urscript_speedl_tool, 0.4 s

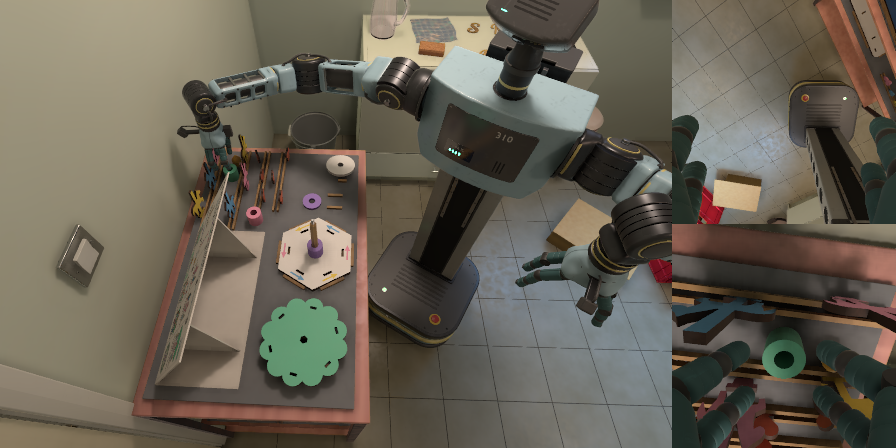R -341 840 767, 0 100 1, -10 -1 100, 44, tips 18 -30 131, 19 30 131, -19 29 131, -19 -30 131. L 401 629 256, 0 100 0, -83 0 55, 112, tips 19 66 131, 19 -66 131, -19 -66 131, -19 66 131. Base. Camera 936, 0 84 54, 100 0 0

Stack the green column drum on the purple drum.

speedl(in_tool([-0.018, 0.001, 0.081, 0.00, 0.00, 0.00]), a=5) # right
rq_move(161) # right
set_thumb([0.000, 0.004, 0.000]) # right
set_index([0.000, -0.004, 0.002]) # right
set_middle([0.000, -0.004, -0.001]) # right
set_ring([0.000, 0.006, 0.000]) # right
speedl(in_tool([0.000, 0.000, 0.000, 0.00, 0.00, 0.00]), a=5) # left
rq_move(0) # left
set_thumb([0.000, 0.000, 0.000]) # left
set_index([0.000, 0.000, 0.000]) # left
set_middle([0.000, 0.000, 0.000]) # left
set_ring([0.000, 0.000, 0.000]) # left
set_base([0.000, 0.000, 0.000])
